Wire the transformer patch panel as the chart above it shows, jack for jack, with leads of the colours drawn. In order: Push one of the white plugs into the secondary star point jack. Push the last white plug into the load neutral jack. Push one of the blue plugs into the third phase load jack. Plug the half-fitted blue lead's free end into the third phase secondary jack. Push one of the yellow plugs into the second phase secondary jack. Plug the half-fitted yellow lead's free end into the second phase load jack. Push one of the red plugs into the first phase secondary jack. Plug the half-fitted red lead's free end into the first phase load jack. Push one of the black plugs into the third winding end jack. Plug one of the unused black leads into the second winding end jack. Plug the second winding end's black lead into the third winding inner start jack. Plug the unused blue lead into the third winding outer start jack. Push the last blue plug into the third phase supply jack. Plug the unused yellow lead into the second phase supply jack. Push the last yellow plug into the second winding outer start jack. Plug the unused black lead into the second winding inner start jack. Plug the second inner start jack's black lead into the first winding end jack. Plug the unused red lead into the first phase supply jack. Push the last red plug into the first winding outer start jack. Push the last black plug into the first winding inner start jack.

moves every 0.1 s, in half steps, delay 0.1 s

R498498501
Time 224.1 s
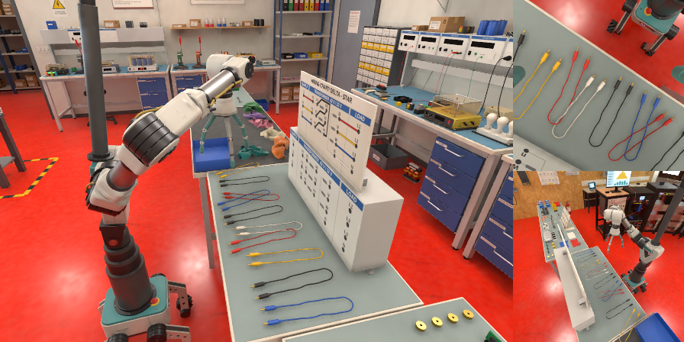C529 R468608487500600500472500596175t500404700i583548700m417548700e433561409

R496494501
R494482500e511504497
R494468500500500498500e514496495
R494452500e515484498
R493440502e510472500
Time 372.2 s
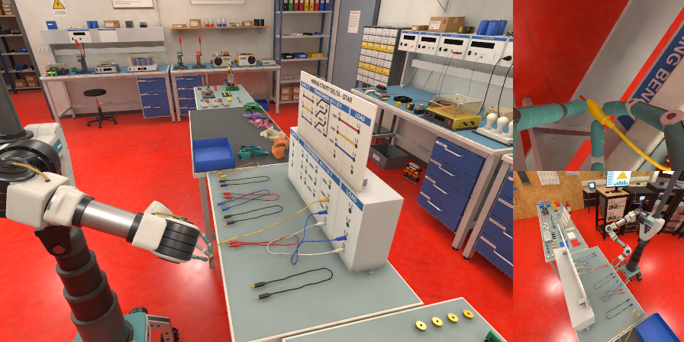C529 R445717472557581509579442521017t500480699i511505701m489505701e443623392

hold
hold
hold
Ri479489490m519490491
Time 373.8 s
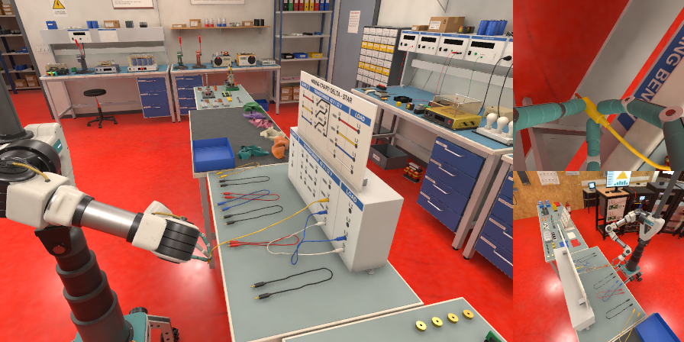C529 R445717472557581509579442521017t500477700i510498697m490498698e443623392

Rm523498491
hold
hold
hold
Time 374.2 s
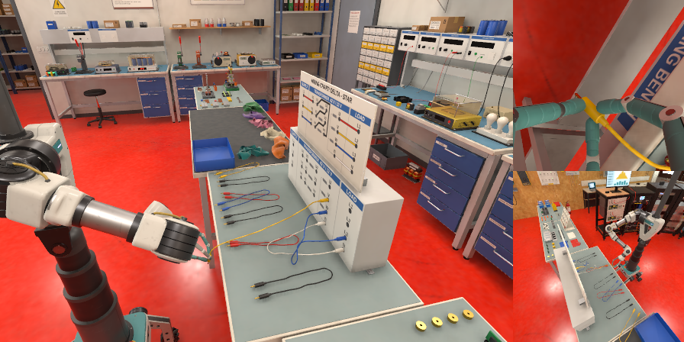C529 R445717472557581509579442521017t500477700i510498697m490498698e443623392

hold
R496480501
R496464501
R496444501500498502500e512468493
R496434501497498503500e515460489
R498424500496498507500e520446484
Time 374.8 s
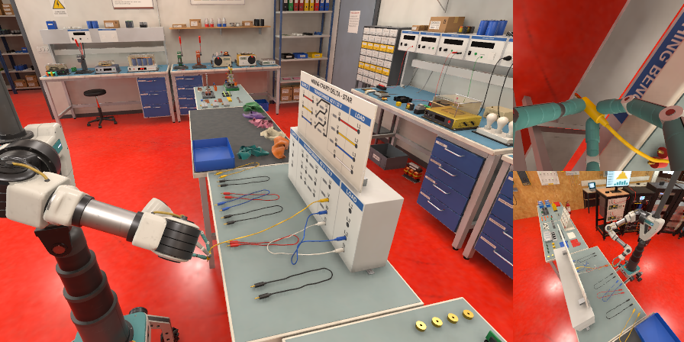C529 R444713472557581509579442521017t500477700i510498697m490498698e443621392

R504416501494496515500e522434477
R516404504493492527500e526412463
R528396505491486537500e525394451
R546390499484474546500e522374437
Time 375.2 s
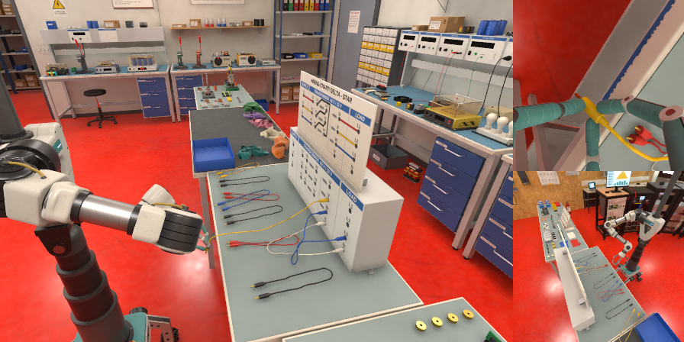C529 R445700472551586508582449524017t500477700i510498697m490498698e447611389

R562388493482460547500e514368435
R575388480481442536500
R585394466480426522500
R589404450479410503500
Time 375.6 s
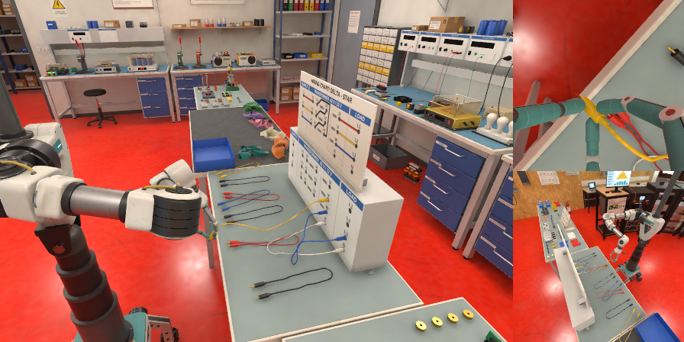C529 R453684471527596507585473544017t500477700i510498697m490498698e450591379

R591414440476400488500e482418425
R585430439474392479500e481434429
R579442441469388474500e479442437
R571456448468386469500e478456447
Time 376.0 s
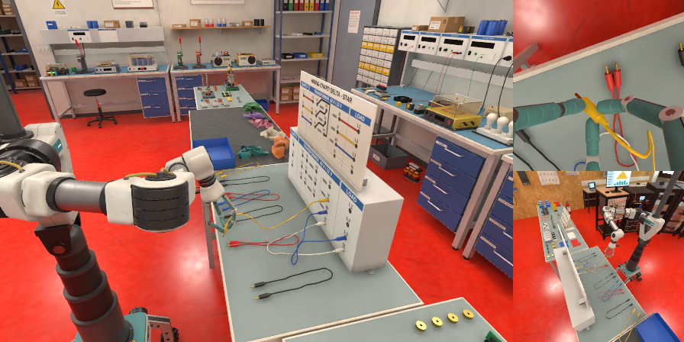C529 R468669462525596509550479584017t500477700i510498697m490498698e447576367

R565464452465386468500e479462451
R561468455461388466500e479468451
R556472456459388465500e478472455
R553476460455390466500e480474458
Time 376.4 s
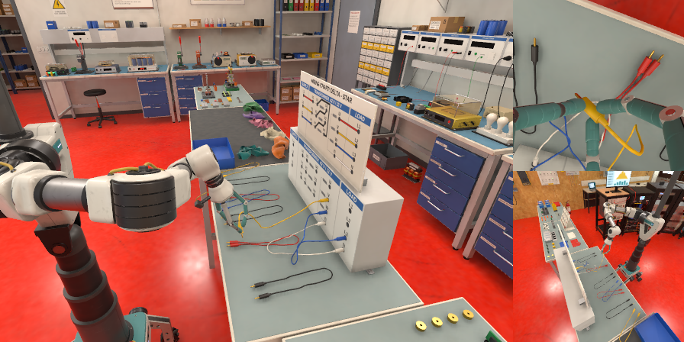C529 R480663454535593511487494599017t500477700i510498697m490498698e444569359

R553478460453392466500e479474462
R551480461449394465500e481494460
R550482463447394464500e481508454
R548484465443398463500e483522452
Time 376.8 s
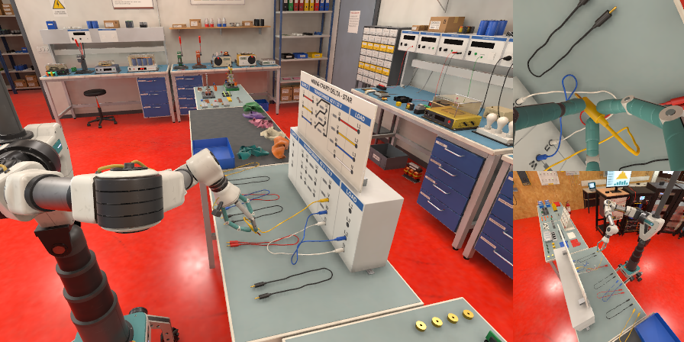C529 R490659447546588513434524571017t500477700i510498697m490498698e441565353

R546486464443402463500e482532450
R541488469447412466500e483532454
R533490473452426469500
R526490480463442476500e486518472
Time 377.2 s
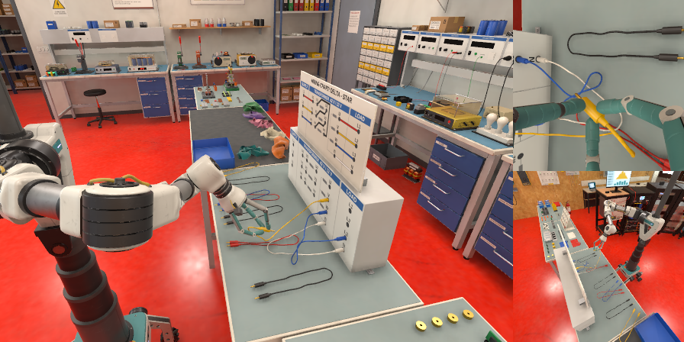C529 R499657441555582515417553515017t500477700i510498697m490498698e438569346

R517494488471458483500e490520475
R510496492482476489500e494522484
R503496497491488494500
R500496500
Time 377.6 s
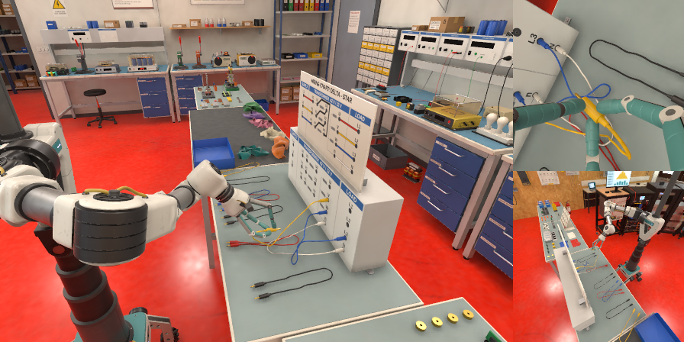C529 R503656438560579516423562482017t500477700i510498697m490498698e437572343

hold
hold
hold
B504500500
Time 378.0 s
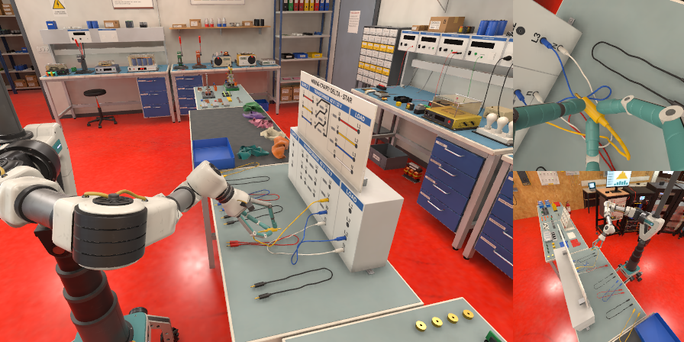C529 R503655438560578516425562480017t500477700i510498697m490498698e437573342

B516499500
B532498500
B545497500
B552497499
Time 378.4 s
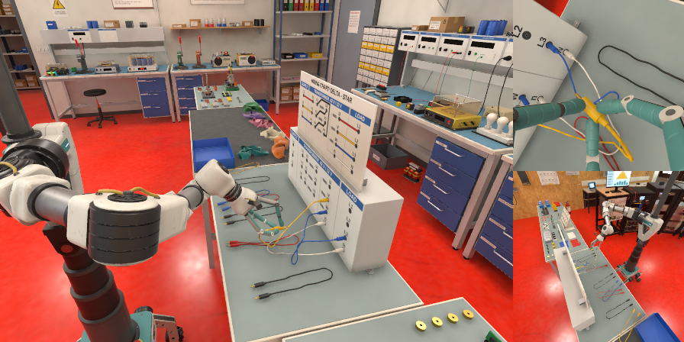C529 R512655440561578516425563480017t500477700i510498697m490498698e443573344

B553496499
B547497500
B535498500
B519499500
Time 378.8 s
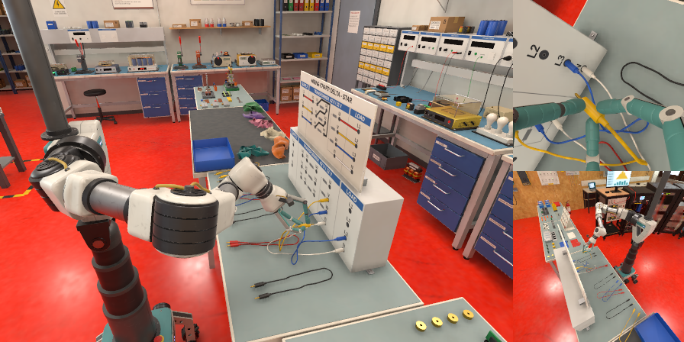C529 R533656444560578516424562480017t500477700i510498697m490498698e464573348

hold
hold
hold
hold
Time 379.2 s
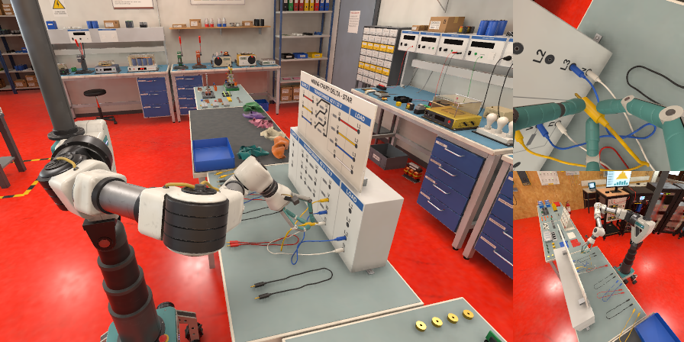C529 R535655445561578516425563480017t500477700i510498697m490498698e469573349

hold
hold
R500498502
R521504507
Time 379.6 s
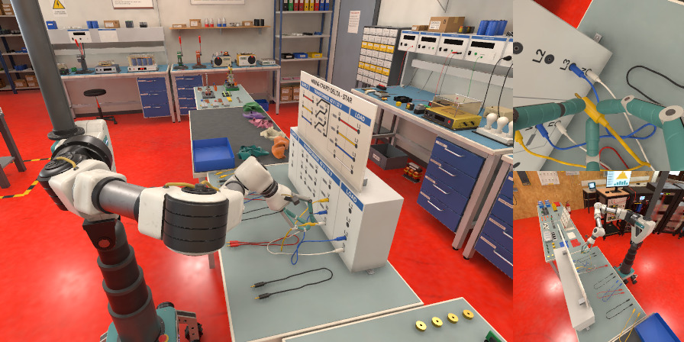C529 R535655445560578516424562480017t500477700i510498697m490498698e469573349

R544512513
R562516517
R567518519
R565518518
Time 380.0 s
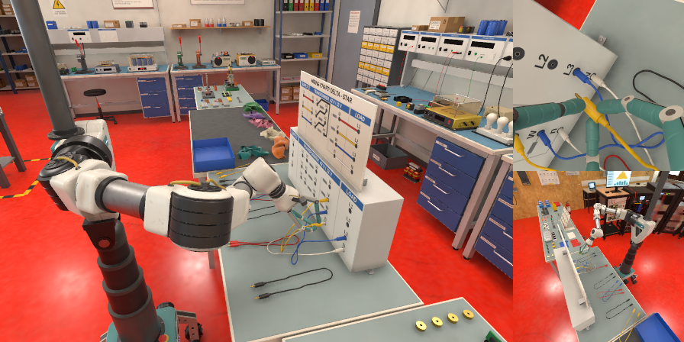C529 R543658446560578516424562480017t500477700i510498697m490498698e470573352

R562516517
R556514516
R552512515
R544512513
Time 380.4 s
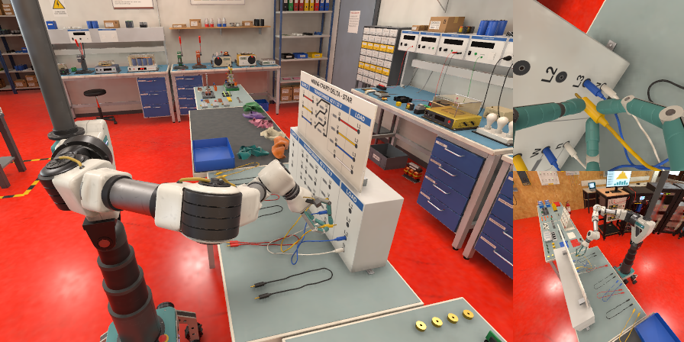C529 R553661449560578516424562480017t500477700i510498697m490498698e473575358

R539510510
R525506506
hold
R501498502
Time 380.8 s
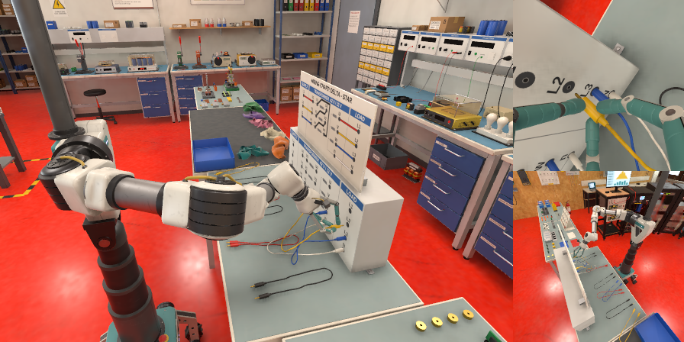C529 R560663450560578516424562480017t500477700i510498697m490498698e475576362

hold
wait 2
R501496502
R505496503
R509496504500498500500
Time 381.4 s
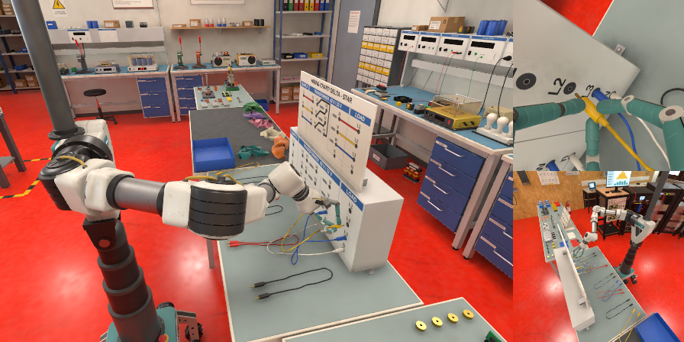C529 R560663451560578516425562480017t500477700i510498697m490498698e476577362

R511498505e502498507
R511498505e504494509
R509498504
R507496504
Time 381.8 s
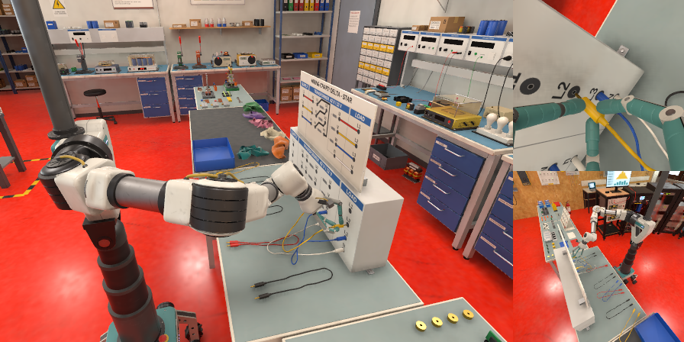C529 R562663451560578516425562479017t500477700i510498697m490498698e476576364

R507496504
hold
hold
hold
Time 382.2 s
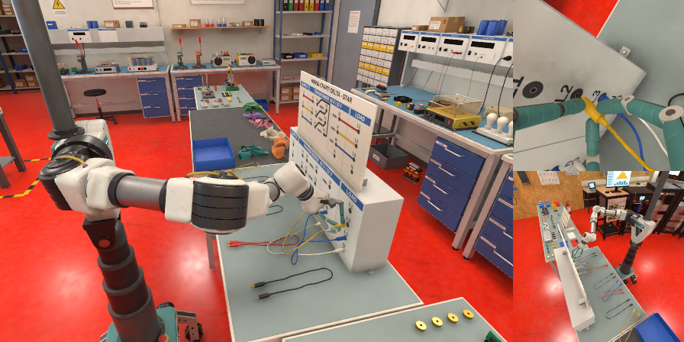C529 R563663451560578516425562479017t500477700i510498697m490498698e476576365

R503496503
R507494504
R511494505
R515494506
hold
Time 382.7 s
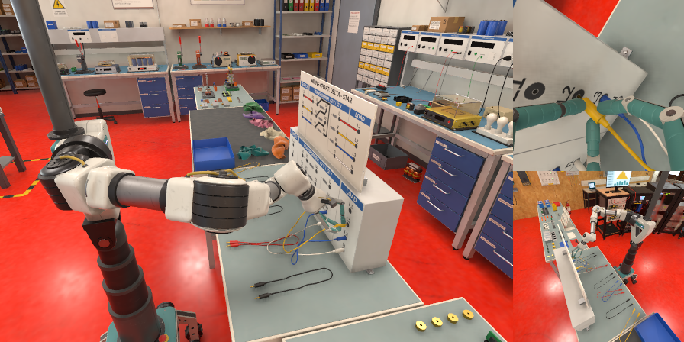C529 R564663452560578516425562479016t500477700i510499697m490499698e477576365

hold
R503496503
hold
hold
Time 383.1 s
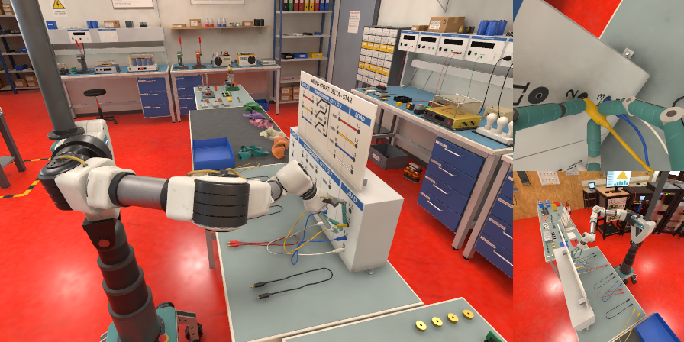C529 R566662452560578516424562479016t500478700i510500697m490500698e477576366

R500498502502502482500t500503500i502506502m500506502
R498502501507502465500t500505500
R494508500513502448500t500505500
R490510498517502438500i502503501m497504500
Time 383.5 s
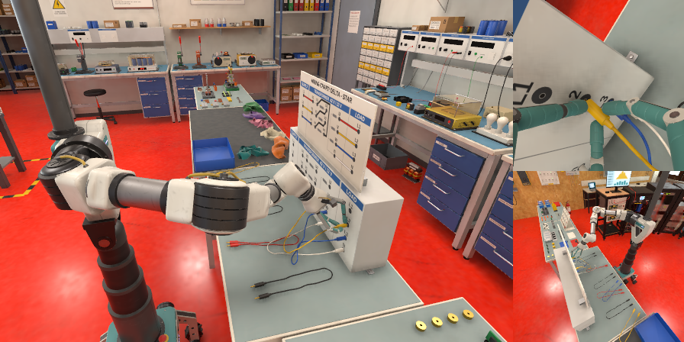C529 R566662452566574517429568480018t500481700i512506699m488505700e477578365

R482510498519502433500i502503500
R476512498519502431500i502502500m497503499
R467514498517502430500m499500500
R462516497517502432500m500499500
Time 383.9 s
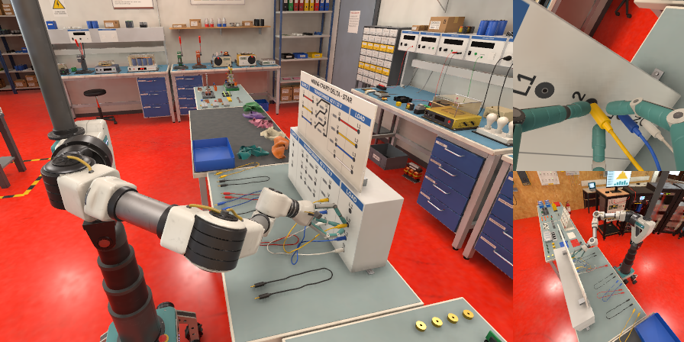C529 R566662452587545520456589488021t500483700i514509700m485509700e474595359

R461516499515500440500i500499500m501499500e484590515
R465514500515500450500e489570520
R475508500511498466500
hold
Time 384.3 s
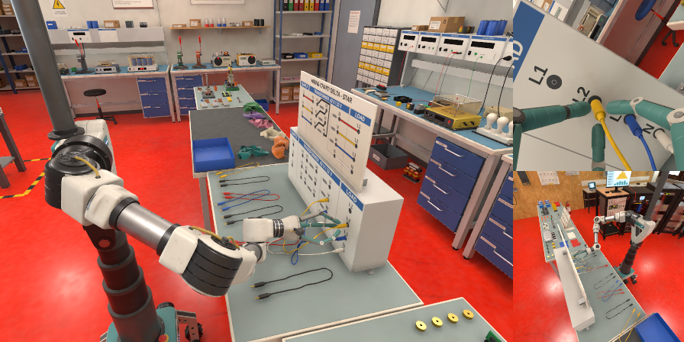C529 R562663451597512522488599497021t500483700i515508700m486508700e471610360

R493498502502500492500
hold
hold
hold
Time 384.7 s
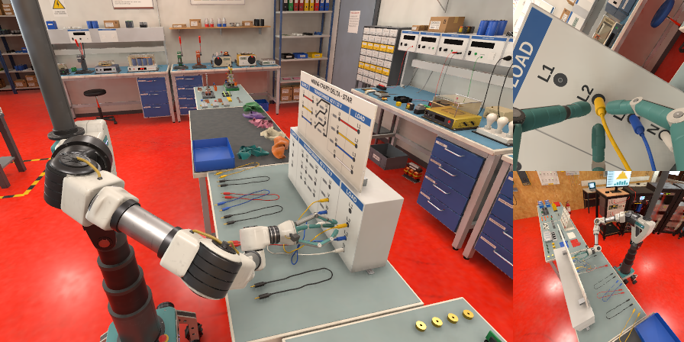C529 R561663451597504522497600499020t500483700i515508700m486508699e470613361

R498498500t500505500i495498500m504498500
R498500500
Rt500505500i495498500m504498500
Rt500505500i496497500m504497500
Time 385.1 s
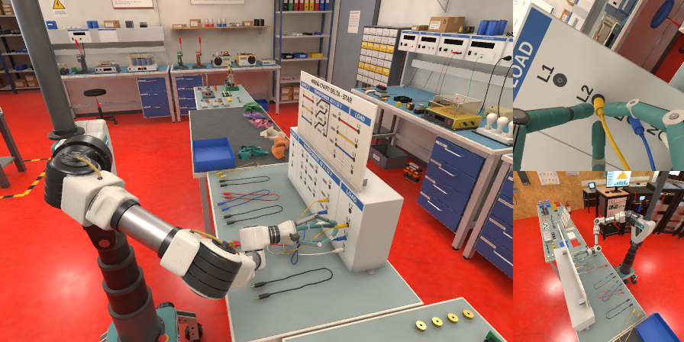C529 R561663451597504522497600499012t500488700i510506700m489506699e470614361

R501496502t500505500i496497500m504497500
R505492503t500505500i495497500m504497500
R511490505t500505500i499500500m501500500
R517490504t500505498i493496497m507497497
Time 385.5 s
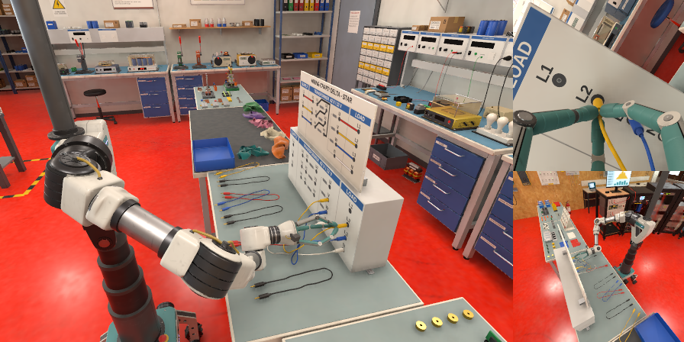C529 R561663451597504522496600499004t500494700i508504700m492504700e470614361

R522492503t500509497i487492495m513493495
R524494504t500511495i483490493m517491493
R528492503t500510496
R532492504
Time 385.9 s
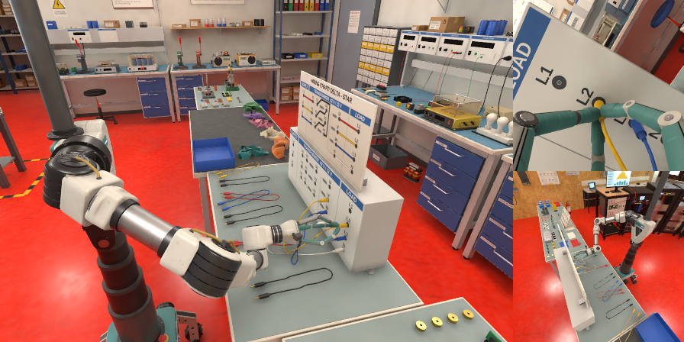C529 R563663451597504522496600499002t500497699i508504700m492504700e471613362

hold
hold
hold
R514494501
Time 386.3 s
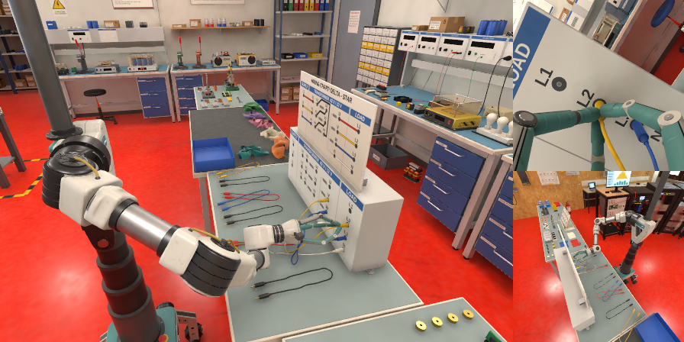C529 R564662451597504523496600499002t500496699i508503700m492504699e471613362

R504494499t500503498i490495496m510495496
R491492496500500500500t500490500i503503499m498502499
R475490492t500482501i512508500m489507500
R455484489499500504500t500482502i514509501m488508501e491486471
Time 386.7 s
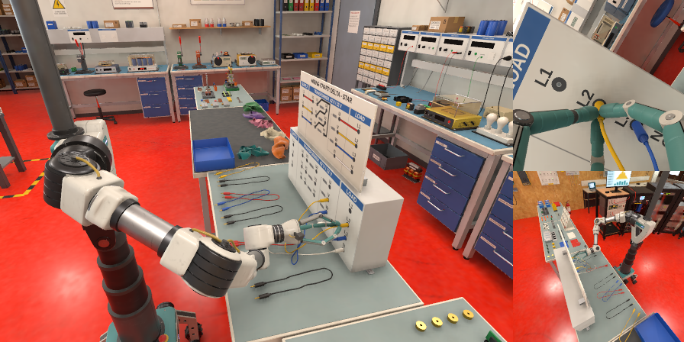C529 R564662451597504522496600499008t500490698i509505699m490505699e471613362

R435476486498500508500t500491501i509506501m491506501e489478462
R423460485498500518500i503502500m497502500
R417446487498502533500
R412440497506506557500
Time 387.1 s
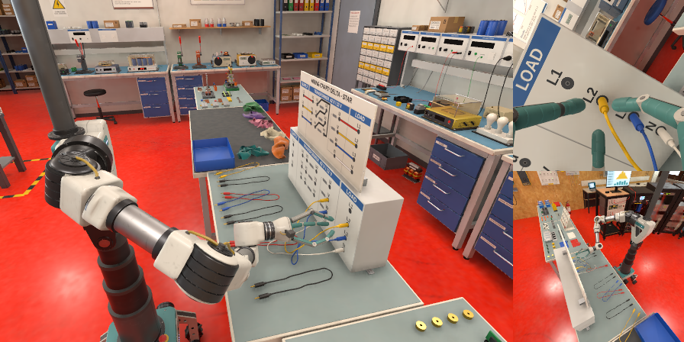C529 R554659448597511522489599498035t500477700i521512700m479512700e469610356

R411446509517512581500
R416462522526518595500e505420481
R422476530529526600500e517420506
R430490534528534602500e527424532
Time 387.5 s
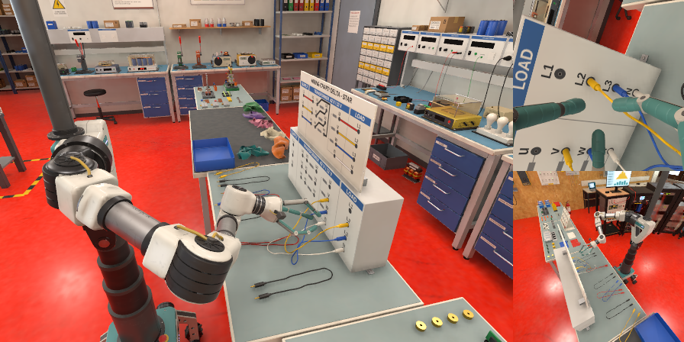C529 R541653449585549519449586510035t500477700i521512700m479512699e467599348

R435498537526544603500e533428548
R435504539524556603500
R436508542523570598500
R436514542520584592500
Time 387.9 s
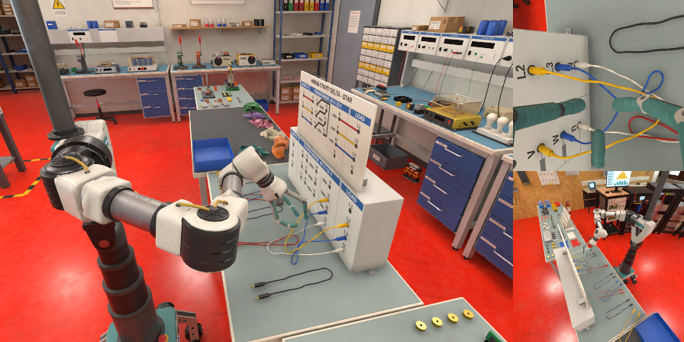C529 R529656454551585512418543538035t500477700i521512700m479512699e473588355

R436518540517596582500
R439520538511604573500e528502579
R439522536503610563500e523506574
R442524535495614554500e519508571
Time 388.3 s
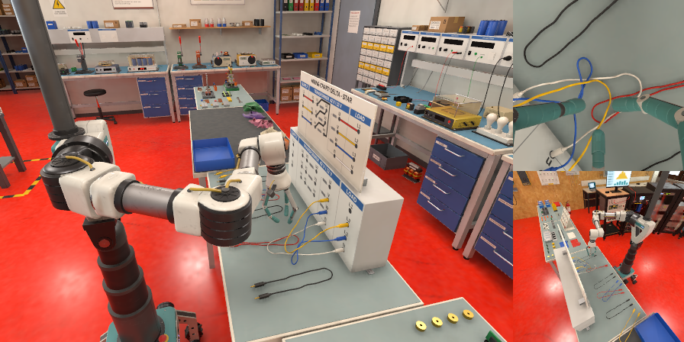C529 R517660460512599504441503581035t500477700i521512700m479512699e478585369

R444526535488616549500e516514568
R446526534481618543500e514516567
R446526534474618539500e510516560
R447526532467618535500e508514560
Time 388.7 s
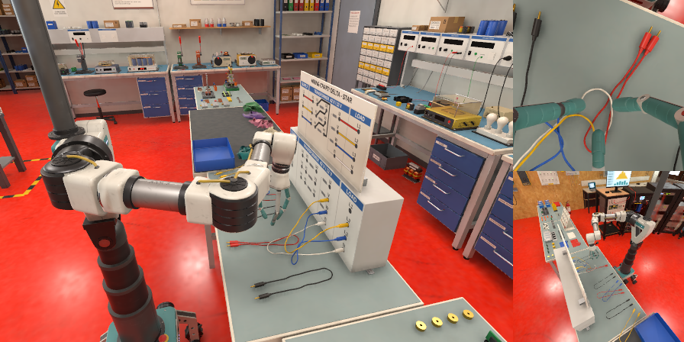C529 R506664465485599499502501600035t500477700i521512700m479512699e481587380

R447528530461618532500e506514557
R449528531456616526500e505514555
R449528531451614523500e503514554
R452526527450606518500e503512552
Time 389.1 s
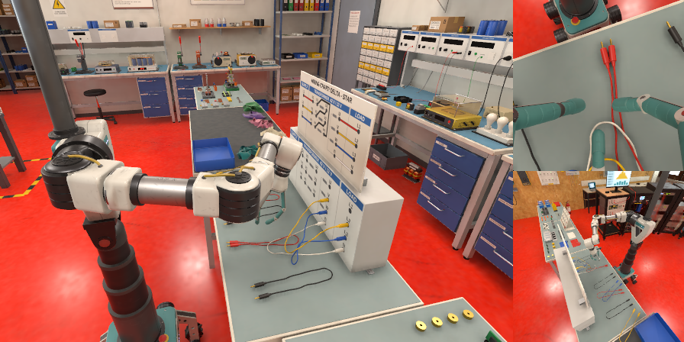C529 R497669470465593495561527575035t500477700i521512700m479512699e482589390

R457522524453592515500e501508544
R464518520460576513500
R473512516469558509500
R481508510478538505500
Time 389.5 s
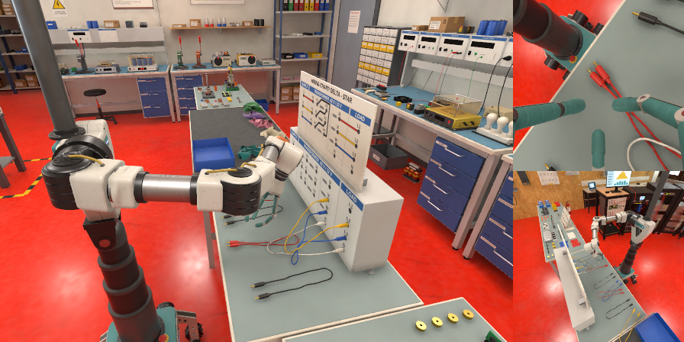C529 R489672473453588492584547527035t500477700i521512700m479512699e483590398

hold
R493500502
hold
hold
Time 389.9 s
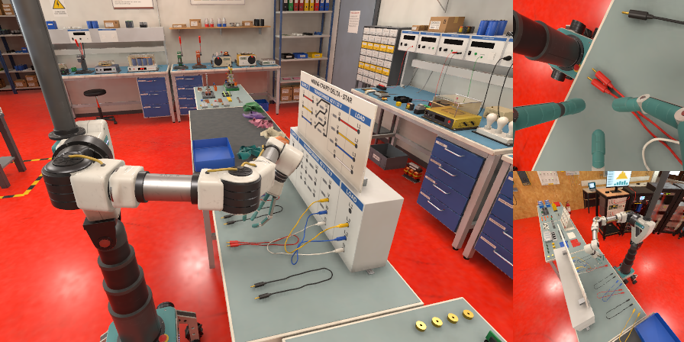C529 R488673474451587492586550513035t500477700i521512700m479512699e483591400

hold
R487506501503500480500t500501500i499499500m501500500
R473514500506500460500t500506498i494496498m506496498
R457524498510500436500t500503500i498499500m502499500
R443532498514500421500t500502500i498499500m502499500
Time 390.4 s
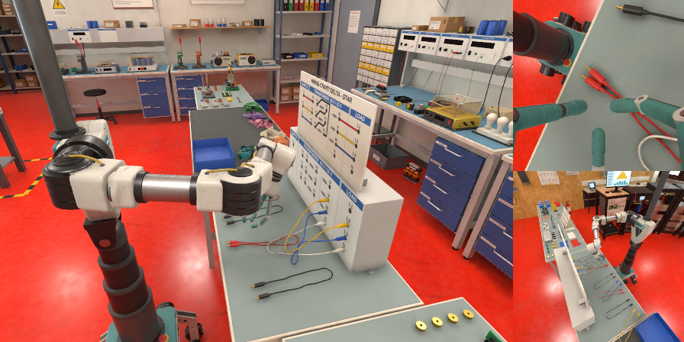C529 R487675474462592493591538514027t500480699i517510699m483510698e483590396

R434540500516500411500t500499501i501501501m498501501e495468445
R429544503517498407500m500500501
R427546504517498407500
R433550506517498416500m501500500
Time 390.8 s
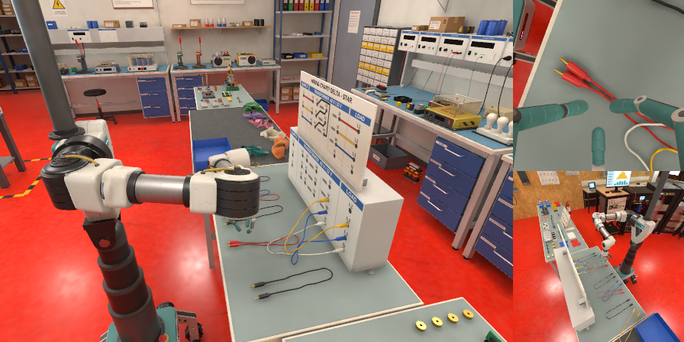C529 R481683473511599499598489515029t500480700i518511699m482510700e482585387

R442552508518498428500
R459548508515498448500e495574546
R474544506510500467500e493558535
R486536505504500483500
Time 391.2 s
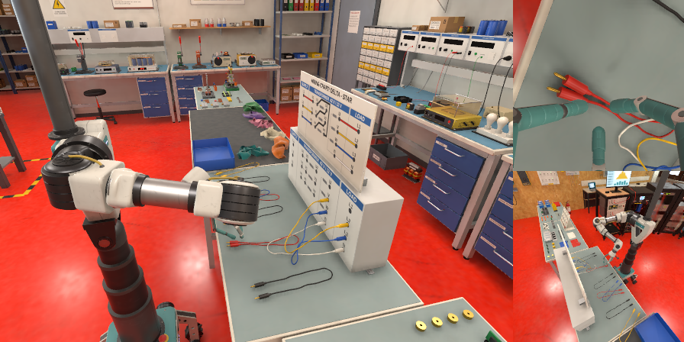C529 R475691474547588507587452514028t500480700i518511699m483510700e482596394

R494530500
R499520496501500496500
R500514490
R500516485e496520476
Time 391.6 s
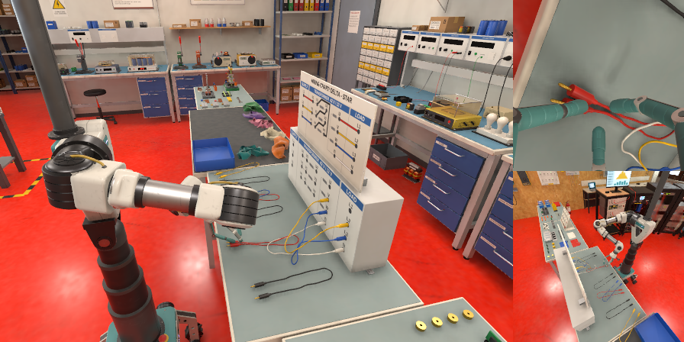C529 R474696474552585508584447513028t500480700i518511699m483510700e481601397

R500520482e493526469
R502518476e492530459
R503506472e489526452
R501500469e490520448
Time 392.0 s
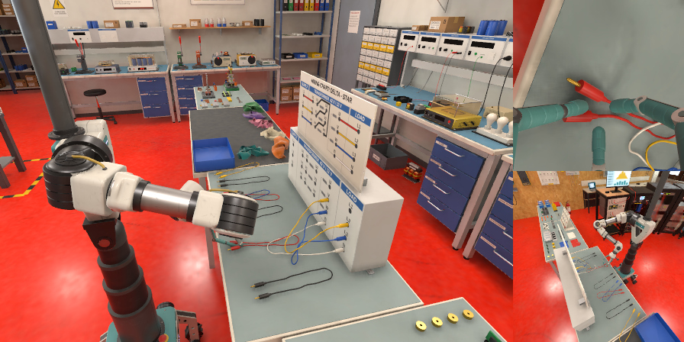C529 R475699471552585508584447513028t500480700i518511699m483510700e480605393

R502498474e489520454
R502498482
hold
hold
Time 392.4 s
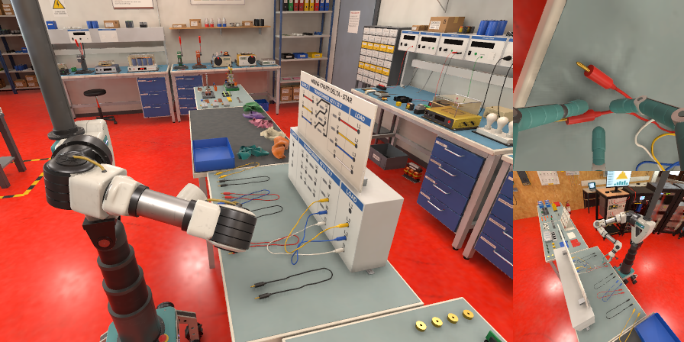C529 R475699467552585508584447513028t500480700i518511699m483510700e479608386

hold
R498482501
R500464500499500504500
R508440502497500512500e510446478
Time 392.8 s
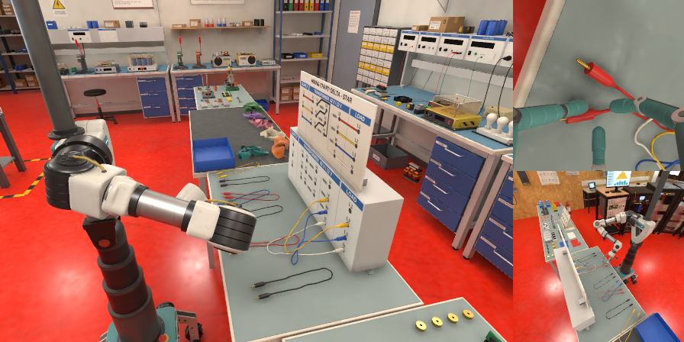C529 R475698466552585508584447513028t500480700i518511699m483510700e479608385

R516424500496500526500e507428463
R533422500490500547500e505416448
R546426499487500569500
R556434499485500585500
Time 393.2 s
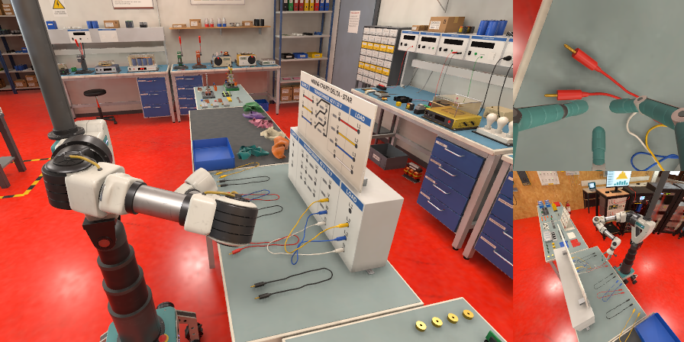C529 R478688466537593505592462514028t500480700i518511699m483510700e480599381

R559440502487502594500
R556446506489502594500
R552450507489502592500
R542458506492500582500
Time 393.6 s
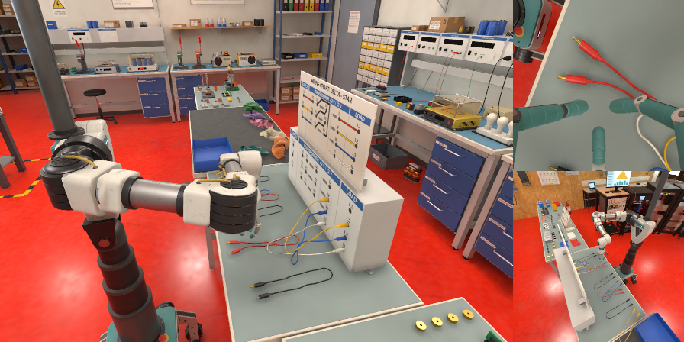C529 R486679465488599496598512514028t500480700i518511699m483510700e481587378

R533466506493500568500
R522476503494500548500
R510486502497500528500
hold
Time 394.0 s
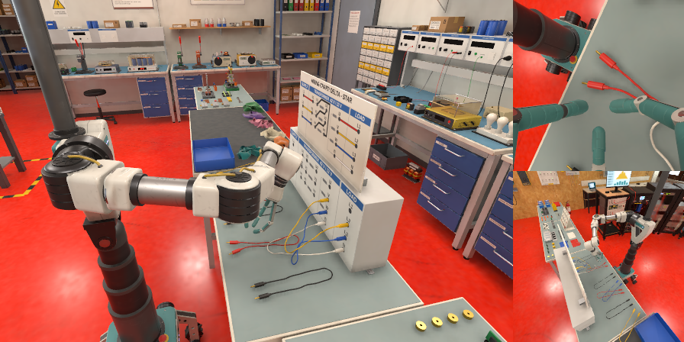C529 R489673465453588493587547513028t500480700i518511699m483510700e482589390

hold
hold
hold
R484514513499500504500
R471530524498500508500
